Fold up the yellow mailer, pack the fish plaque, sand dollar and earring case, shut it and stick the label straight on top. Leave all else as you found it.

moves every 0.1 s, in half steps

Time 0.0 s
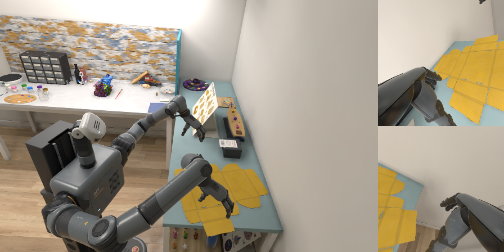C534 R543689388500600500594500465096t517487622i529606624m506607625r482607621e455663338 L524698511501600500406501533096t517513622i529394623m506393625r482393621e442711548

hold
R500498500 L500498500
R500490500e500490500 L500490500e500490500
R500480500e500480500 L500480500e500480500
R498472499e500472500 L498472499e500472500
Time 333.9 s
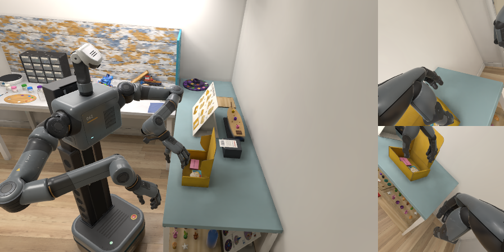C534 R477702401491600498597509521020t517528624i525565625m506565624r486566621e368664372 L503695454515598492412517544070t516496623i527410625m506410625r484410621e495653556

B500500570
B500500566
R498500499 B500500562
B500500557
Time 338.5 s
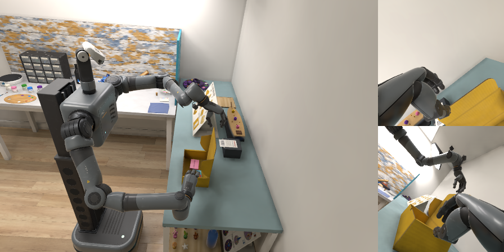C534 R523721451526559577519419556020t517528624i525565625m506565624r486566621e422700401 L553664495517598499402517506039t517481624i526425625m506425625r485425621e474640575

R505520515 L500536497502500501500t500495500i499506500m500506500r500504500
R509540529 L502570494500498503500
R506540524 L502576494500498503500t500495500i499507500m500506500r500504500
R502530510 L500558497t500496500i499507500m500506500r500504500e499522502
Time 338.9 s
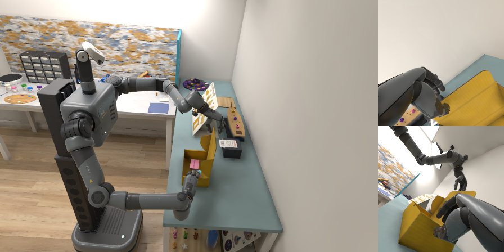C534 R524727455526559577518419556020t517528624i525565625m506565624r486566621e424701405 L553675494516599499401516506029t517476624i525431625m506431625r485429621e474646575

R499526502 L497532495t500496500i499507500m500506500r500504500e501506498
R496522499 Lt500496500i499507499m500506499r500504500e501500498
R498520499e504498501 Lt500496500i499507499m500506499r500504500
R499516502i500497500 Lt500495500i499506500m500506500r500504500
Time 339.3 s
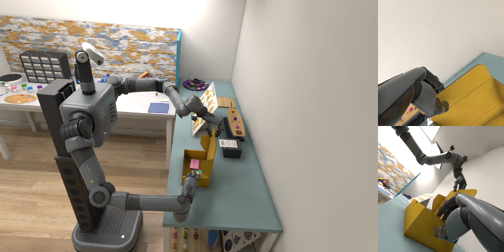C534 R524730454527558577518418555025t517528624i526569625m506570625r486566621e425702406 L552679493516599499401516506016t517472624i525440625m506439624r486434621e474646575

R500514503497498503500i500495499m500494499 L505500504t500495500i500505500m500505500r500504500
Ri499494499m500493499 Lt500495500i499505500m500505500r500504500
Ri499493499m500492499 Lt500495500i500505500m500505500r500504500
Ri499493499m500491499 Lt500495500m500505500r500504500
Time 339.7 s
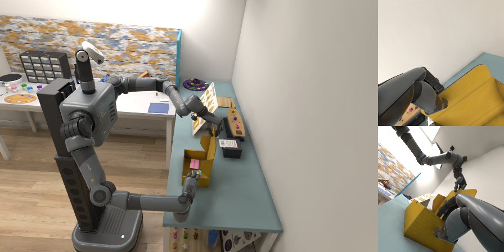C534 R524730454526558577518418555025t517528624i525569625m506570625r486566621e426701406 L553679494516599499401516506003t517466624i524446625m506446625r486439621e474646575

Ri499492498m500491498 L503502500t500495500r500504500
Rm500490498 Lt500493498i500505498m500502499r501507500
R500516503i499492498 Lt502480491i499513494m500505496r501511500
Rm500490497 Lt504468484i498520490m500509494
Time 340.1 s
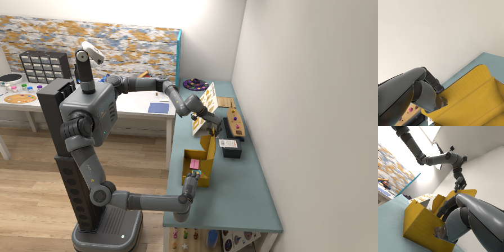C534 R524730455526557578517418555023t517528624i525567625m506568625r486566621e426701406 L552679494516599499401516506000t517463624i524448625m506448624r487447621e474646575

Rm500490497 Lt505465482i498521489m500510494r501506498
Ri499492498m500490497 Li498521489m500510495r501507497
Rm500489497 L506500500
R498518499 L508502499
